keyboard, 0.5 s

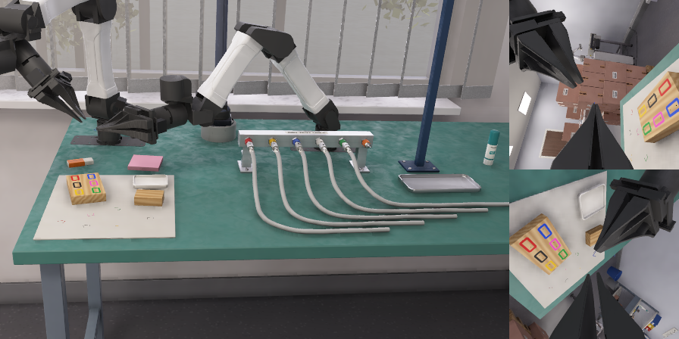R -361 437 1257, 69 66 -30, 72 -65 24, 8. L -318 467 1271, -68 3 -73, 6 100 -1, 0. Camera 597, 2 40 92, 100 -6 0

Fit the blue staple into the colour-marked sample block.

R> a7 r26 w6 i1 e12 l10 L> a13 r28 s3 i2 q5 j20 x1
